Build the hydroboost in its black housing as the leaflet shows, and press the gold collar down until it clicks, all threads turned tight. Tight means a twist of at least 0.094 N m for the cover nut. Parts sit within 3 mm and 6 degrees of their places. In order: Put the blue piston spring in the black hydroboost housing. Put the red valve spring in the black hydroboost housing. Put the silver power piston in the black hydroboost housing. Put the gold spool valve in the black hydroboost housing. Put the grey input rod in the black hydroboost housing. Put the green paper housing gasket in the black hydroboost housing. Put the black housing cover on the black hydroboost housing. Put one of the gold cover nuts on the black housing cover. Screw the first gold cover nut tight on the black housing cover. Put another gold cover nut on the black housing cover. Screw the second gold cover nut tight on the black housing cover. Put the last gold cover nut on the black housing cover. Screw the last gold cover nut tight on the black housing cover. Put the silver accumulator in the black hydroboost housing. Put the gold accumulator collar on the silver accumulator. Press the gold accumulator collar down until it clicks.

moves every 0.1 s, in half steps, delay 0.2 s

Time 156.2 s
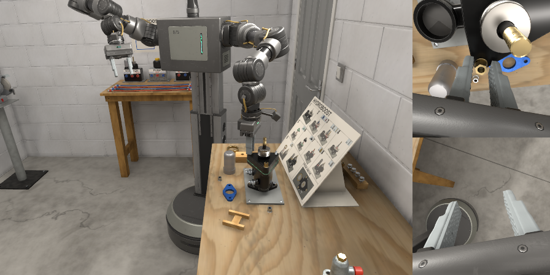C523 R407564571520590462412500453056e349488638 L534622493500600500469500405021e561532543

L500498500500386500500
L500500500500386500500e498500501
L500500500500392500500
L498498501500430500500e499498498
L501500502500472500500
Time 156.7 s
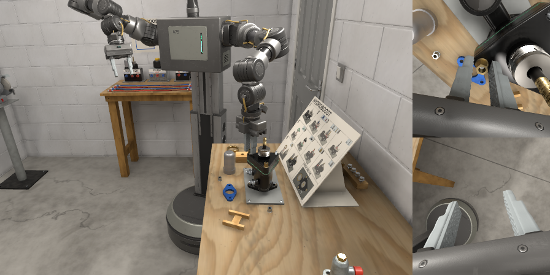C523 R407564571520590462412500453056e349488638 L534622493500600500566500425021e561533543

hold
L500500500500500500479
L500500500
hold
hold
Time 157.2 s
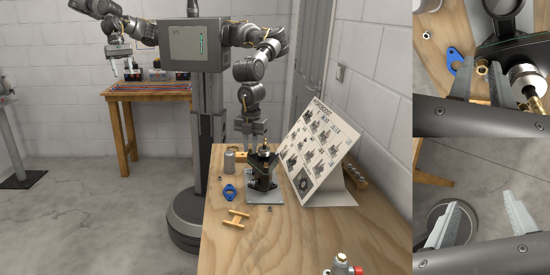C523 R407564571520590462411500453056e349488638 L534622493500600500586500449021e561533543

L499500503500508500500
L498500501500548500500
L498500501500590500500
L498500501500612500500e495476498
L498500501502614499500
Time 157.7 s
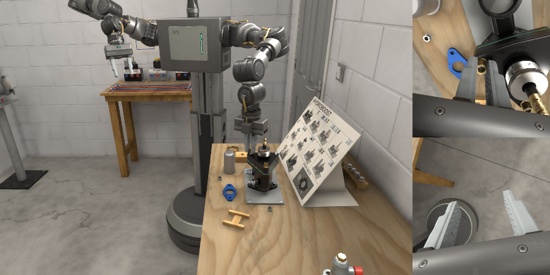C523 R407564571520590462412500453056e349488638 L534622493500600500578500438012e561532543

L498500501502614499500
L498500501500614500500e500490500
L498500501500616500500
L500500500500614500500e500500500
L500500500500616500500e504504500
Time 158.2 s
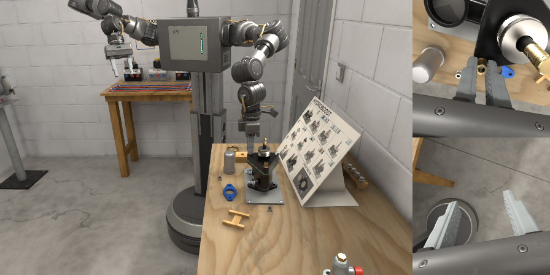C523 R407564571520590462412500453056e349488638 L534622493500600500487500401012e560527543

L498500501500616500500
L498500501500618500500e500500500
L498500501500616500500e500502500
L498500501500616500500e500504500
L498500501500614500500e500504500
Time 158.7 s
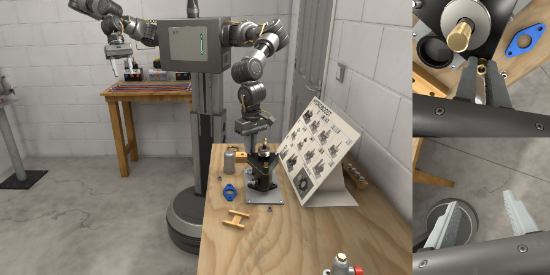C523 R407564571520590462411500453056e349488639 L534622493500600500408500461012e560527543

L498500501500616500500
L498500501500616500500e500500500
L498500501500616500500
L498500501500614500500e500502500
L498500501500616500500e498510501
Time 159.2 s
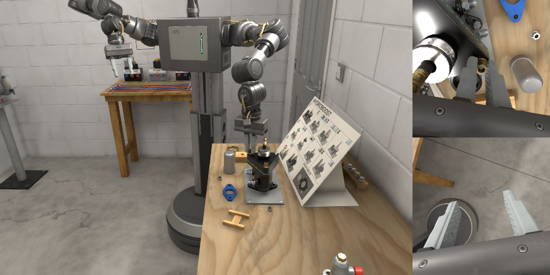C523 R407564571520590462412500453056e349488638 L534622493500600500420500561012e560527543

L498500501500610500500
L498500501500568500500
L498500501500526500500
hold
hold
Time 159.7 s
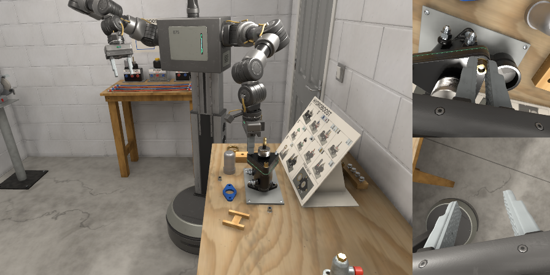C523 R407564571520590462412500453056e349488638 L534622493500600500499500600012e560527543

L498500501500500500510
L498500501500500500509
hold
hold
L500500500500490500500
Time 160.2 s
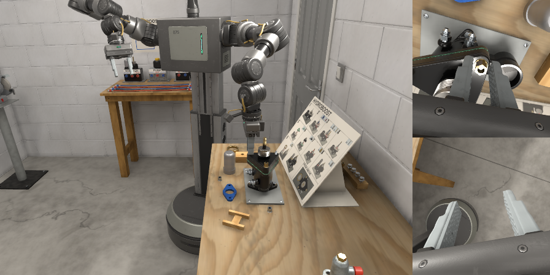C523 R407564571520590462411500453056e349488638 L534622493500600500502500600022e560526543

L500500500500452500500
L500500500500410500500
L500500500500390500500
L503500501500386500500
L503500501500384500500
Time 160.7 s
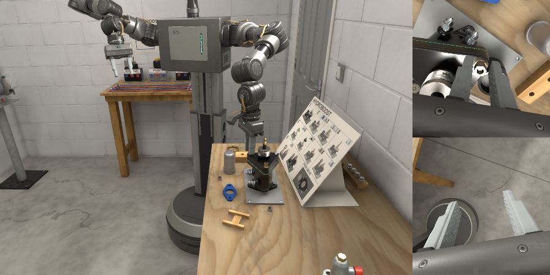C523 R407564571520590462411500453056e349488638 L534622493500600500460500592021e560528543

L501500502500384500500e504512500
L498500501500384500500
L498500501500384500500e499498498
L500500500500384500500
L500498500500386500500e499494498
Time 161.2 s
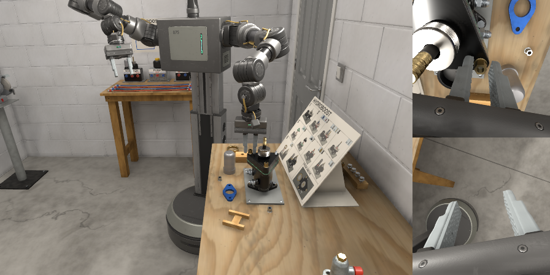C523 R407564571520590462411500453056e349488638 L534623493500600500401500511021e562533543

L500500500500384500500
L500498500500384500500e500500500
L501500502500384500500e501498502
L500498500500384500500
L500500500500384500500e499500498
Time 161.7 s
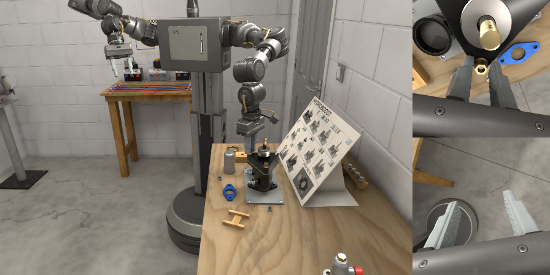C523 R407564571520590462412500453056e349488638 L534622493500600500440500420021e562533543

L500500500500384500500e498496496
L498500501500384500500
L498500501500384500500e498502501
L501500502500386500500e499494498
L500498500500394500500e497494499
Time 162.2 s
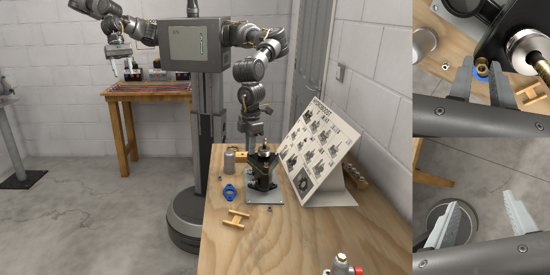C523 R407564571520590462411500453056e349488638 L534622493500600500540500409021e561533543

L500500500500432500500
L500500500500472500500
hold
L501500502500500500479
hold
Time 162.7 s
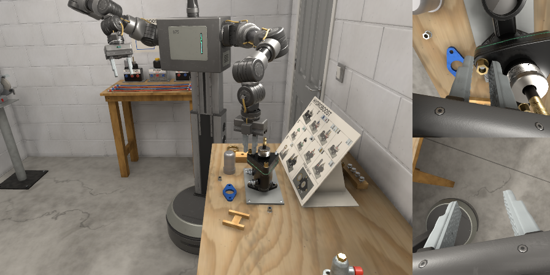C523 R407564571520590462412500453056e349488638 L534622493500600500586500449021e561533543

hold
hold
L498498501500508500500
L498500501500548500500
L498500501500590500500
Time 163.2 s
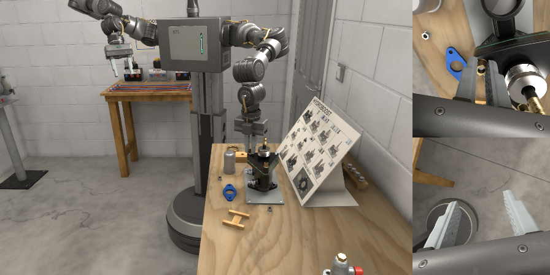C523 R407564571520590462412500453056e349488638 L534623493500600500586499449012e561533543

L498500501500610500500e494476501
L498500501500614500500
L498500501502616499500
L498500501502614499500e496492497
L498500501500614500500
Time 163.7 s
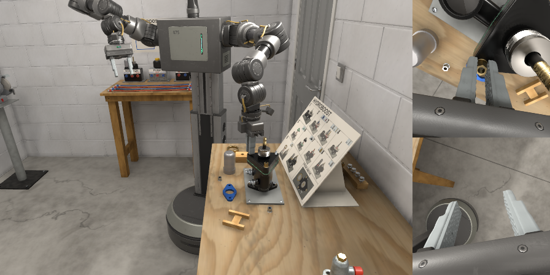C523 R407564571520590462412500453056e349488638 L534623493500600499519499402012e561529543

L498500501500614500500e500500500
L498500501500618500500
L498500501500616500500e498502501
L498500501500614500500e498502501
L498500501500614500500e504504500
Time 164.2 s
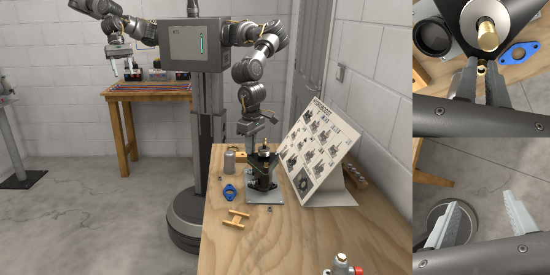C523 R407564571520590462412500453056e349488638 L534623493500600500424500435012e560527543

L498500501500616500500e498504501
L498500501500616500500e498502501
L498500501500614500500e500500500
L498500501500616500500e498502501
L498500501500616500500e500498500
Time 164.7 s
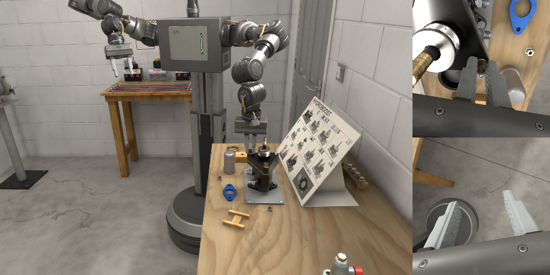C523 R407564571520590462412500453056e349488638 L534623493500600499406500533012e560527543

L498500501500616500500e498504501
L498500501502616499500e501504497
L498500501500608500500
L498500501500570500500
hold
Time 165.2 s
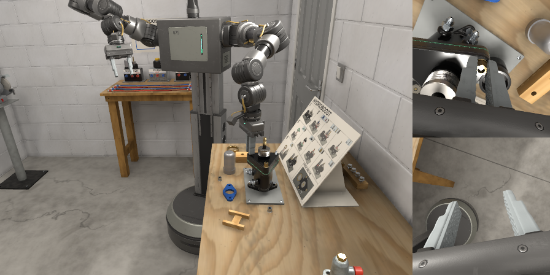C523 R407564571520590462411500453056e349488639 L534623493500600500481500598012e560528543

hold
hold
L498500501500500500510
L498500501500500500509
hold
hold
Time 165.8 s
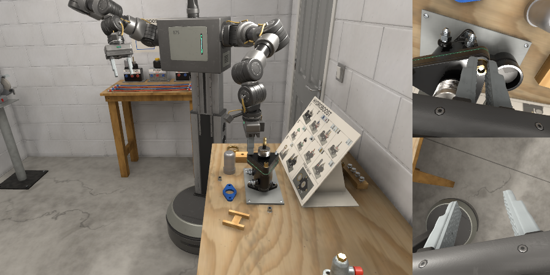C523 R407564571520590462411500453056e349488638 L534623493500600500502500600013e560527543

L502500499500474500500
L502500499500428500500
L500500500500396500500
L501498502500386500500
L501500502500386500500
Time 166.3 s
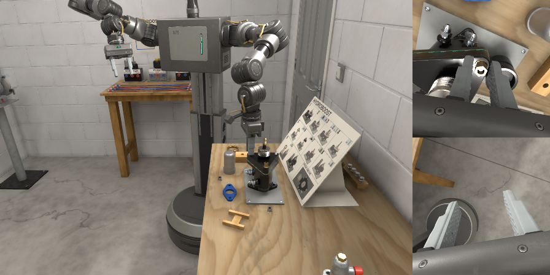C523 R407564571520590462411500453056e349488639 L534623493500600500480500598021e560528543

L500500500500384500500
L500500500500384500500e501510497
L500500500500386500500e498498501
L500498500500384500500
L499500503500384500500e501500502
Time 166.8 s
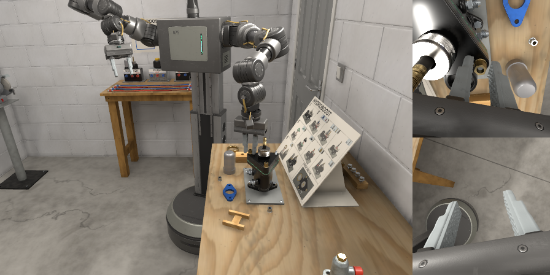C523 R407564571520590462411500453056e349488638 L534623493500600500405500532021e561533543

L500500500500384500500
L500498500500386500500e498496501
L500500500500386500500
L500500500500384500500e499500498
L501500502500384500500e501498497
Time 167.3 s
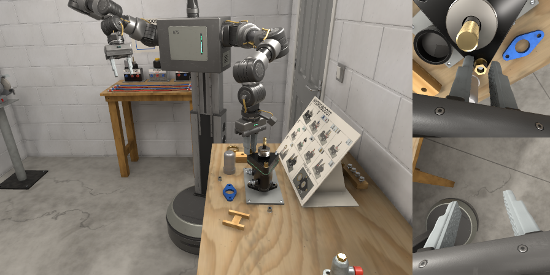C523 R407564571520590462412500453056e349488638 L534623493500600500425500434021e561533543

L498498501500384500500e498496501
L500500500500384500500e498500501
L500500500500384500500e498502501
L500500500500384500500e498498501
L500500500500386500500e498498501
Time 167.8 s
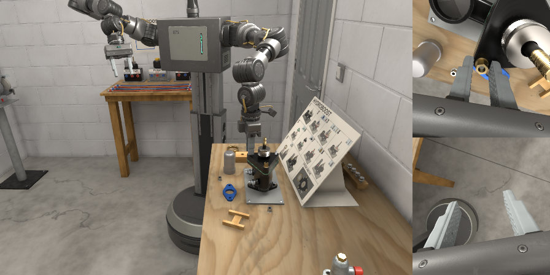C523 R407564571520590462411500453056e349488638 L534623493500600500519500402021e561533543

L500500500500410500500
L500498500500454500500
hold
hold
L501500502500500500479
